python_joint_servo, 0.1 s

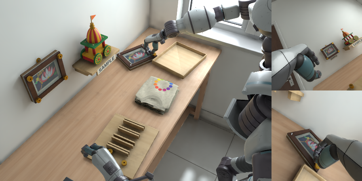R joints 93 63 -95 91 47 -38 53, 791 -433 52, 6 -1 -100, 100 -4 6, 0, tips 25 54 150, 33 69 153, 9 63 150. L joints 122 112 -129 129 -81 -20 150, 534 472 247, 75 -15 -64, -63 13 -77, 24, tips 21 -35 153, 30 -80 155, 6 -80 155. Torso joints 489. Base. Camera 115 820 1112, 38 -60 -71, -85 -53 -1
right.servo_j([1.631, 1.101, -1.666, 1.587, 0.815, -0.666, 0.933])
right.gripper.move(0.000)
right.move_thumb(0.025, 0.054, 0.150)
right.move_index(0.033, 0.069, 0.153)
right.move_middle(0.009, 0.063, 0.150)
left.servo_j([2.133, 1.963, -2.259, 2.250, -1.417, -0.346, 2.624])
left.gripper.move(0.024)
left.move_thumb(0.021, -0.035, 0.153)
left.move_index(0.030, -0.080, 0.155)
left.move_middle(0.006, -0.080, 0.155)
torso.move(0.489)
base.move(0.000, 0.000, 0.000)

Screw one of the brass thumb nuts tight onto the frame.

right.servo_j([1.630, 1.099, -1.666, 1.585, 0.816, -0.665, 0.932])
right.gripper.move(0.009)
right.move_thumb(0.021, 0.043, 0.153)
right.move_index(0.033, 0.072, 0.155)
right.move_middle(0.009, 0.073, 0.155)
left.servo_j([2.132, 1.963, -2.259, 2.250, -1.416, -0.346, 2.623])
